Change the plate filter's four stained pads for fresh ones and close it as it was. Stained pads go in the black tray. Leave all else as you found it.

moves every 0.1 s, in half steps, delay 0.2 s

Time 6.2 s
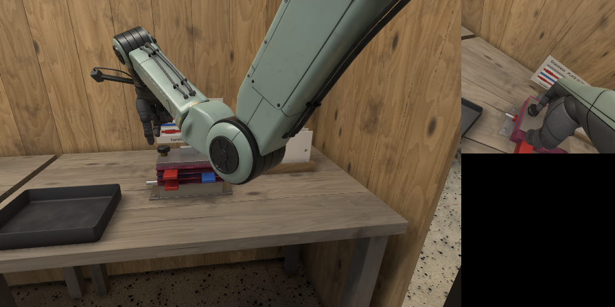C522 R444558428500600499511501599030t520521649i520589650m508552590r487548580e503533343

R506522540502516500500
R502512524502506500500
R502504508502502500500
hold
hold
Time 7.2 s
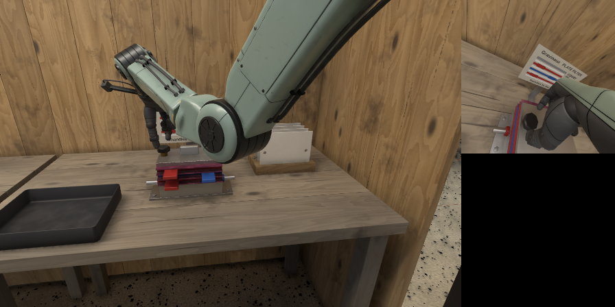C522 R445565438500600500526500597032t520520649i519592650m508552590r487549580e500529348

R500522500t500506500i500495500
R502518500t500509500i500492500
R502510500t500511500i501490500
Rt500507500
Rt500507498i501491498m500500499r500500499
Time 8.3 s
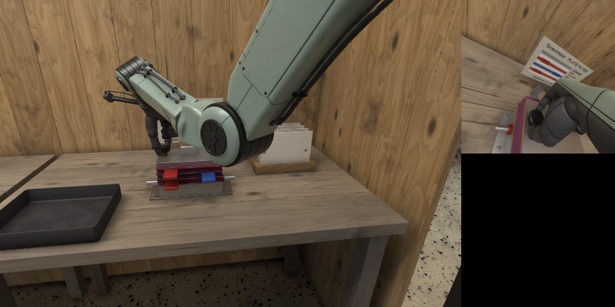C522 R445570438500600500526500597019t520530648i520584650m508553585r487549575e501530347

R500500500500490500500m500500496r500501497
R500500500500478500500
R500500500500472500500m500500497r500501497
R500500500500472500500
R500500500500472500500m500501497r500501497
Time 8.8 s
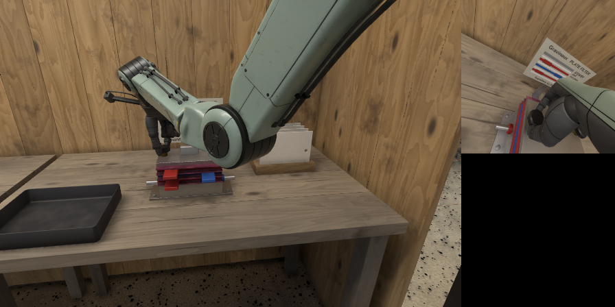C522 R445570438500600500516500599019t520530648i520584650m508553579r487550571e503532346

R500500500500472500500
R500500500500472500500
R500500500500472502500
R500500500500466502500
R500500500500458500500
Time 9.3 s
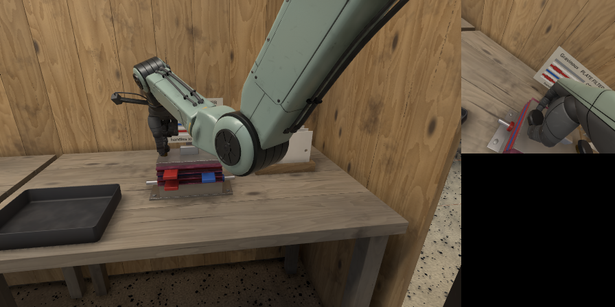C522 R445570438500600500488500599020t520530648i520584650m508554576r487551568e508534345

R500500500500452500500
R500500500500448500500
R500500500500446502500
R500500500500446502500
R498500500500450500500
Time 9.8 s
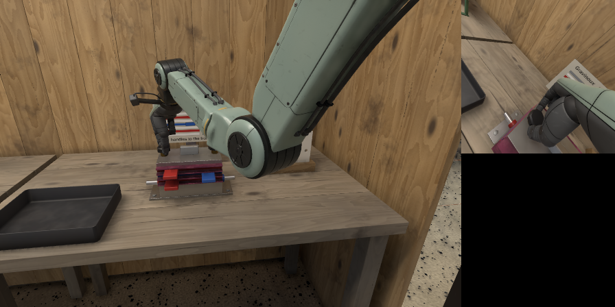C522 R445570438501600500447500585020t520530648i520584650m508554576r487551568e513535347

R498500500500460500500t503527492i505473492r500501500
R500498500500478500500t501510498i501491498
R500496498500492500500t500499500i500501500r500499500
R500496496r500499500
R504496496
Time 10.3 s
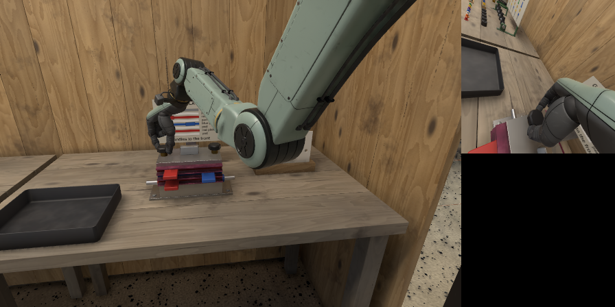C522 R445570438500600500421500562021t520529649i520585650m508554576r487551568e514533351

R508498494t500500499i500500499
R510500494t500497500i500502500
R510500494t500492500i500504500m500499504r500499503
R508500494t500490501i500507500m500498508r500499506
R506500494t500489500i501510499m500499510r500498509
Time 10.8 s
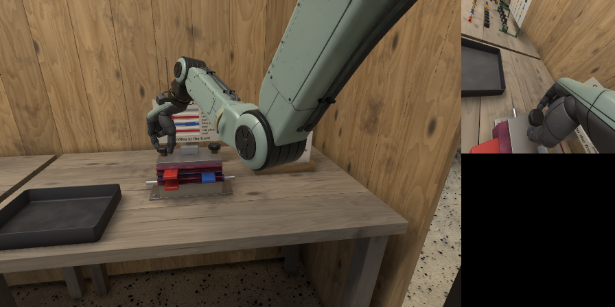C522 R446570437500600500421500561027t520526648i519591650m508554576r487550568e515534350

R504500498t500489500i501512499r500499507
Rt500491500i500510500m500501506r500500505
Ri500503500r500500503
Ri500498500
R502500494
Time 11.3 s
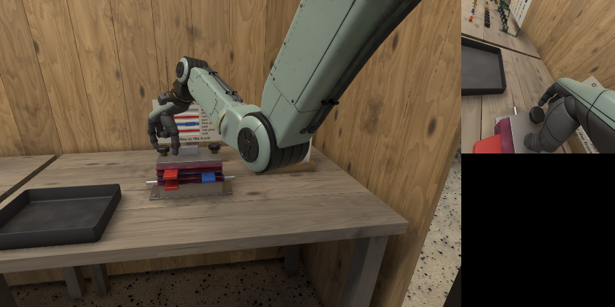C522 R447570436500600500421500562050t520511649i520607650m508552588r487549578e516535349

R506502480
R508504464
R509502452
R513502450i500495501
R520502462i500492501
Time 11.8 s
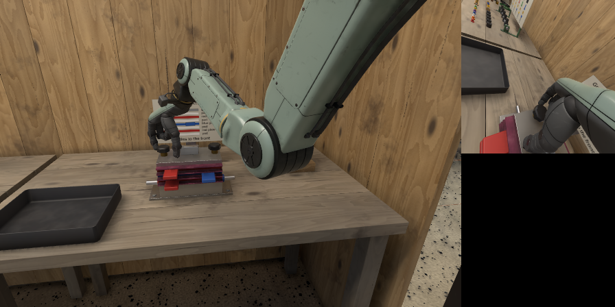C522 R449570431500600501421500562052t519509649i519609649m508553589r487548579e518538343

R530500484i499492501
R536498508
R536500526i499498500
R536500542i497501500
R523502552i496507500
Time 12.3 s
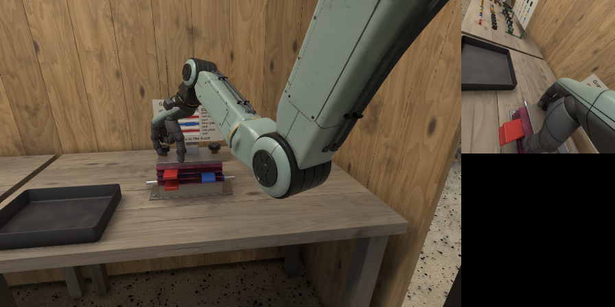C522 R455570425500600500420500561046t519509649i522597651m508553589r487548579e522540340

R503502550i496513500
R484504536i497517499
R466502512i498517499
R456500490i499514499
R452500465i500509499
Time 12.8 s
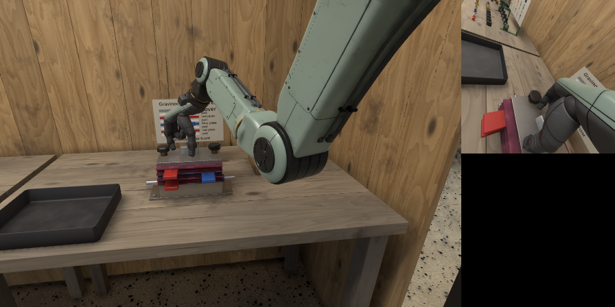C522 R458570436500600500421500562047t519509649i518599650m508553589r487548579e521537346

R459498450i502499500
R479498448i503491501
R500498458i503487502
R518500476i502488502
R528500496i501491501
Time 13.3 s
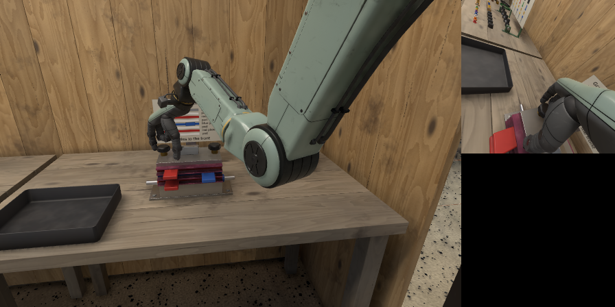C522 R449570426501600501421500562054t519509649i519612649m508553589r487548579e519539341

R536500514i501494500
R538500530i499496500
R535502546i498499500
R521502554i497506500
R499504548i496513500
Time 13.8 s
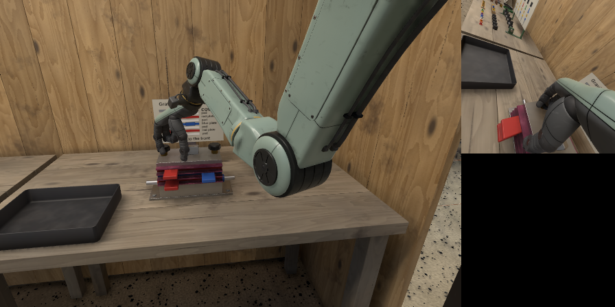C522 R457569427500600501420500560044t520509649i523592650m508553589r487548579e523539342

R478504530i495516500
R462502506i496517500
R454500483i498514499
R450500461i500508499
R461500448i502497500
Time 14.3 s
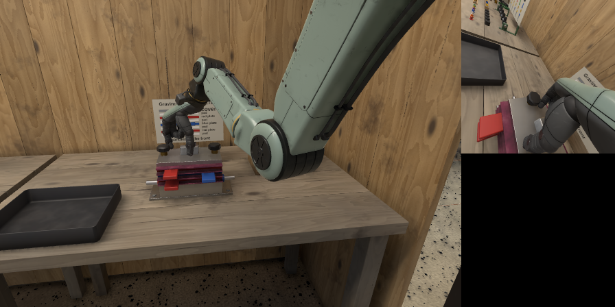C522 R456570436500600501422500563052t519509649i517608650m508553589r487548579e520537346

R483498448i503490501
R504498460i503487502
R522498480i502489501
R532500500i501492501
R536502518i500496500
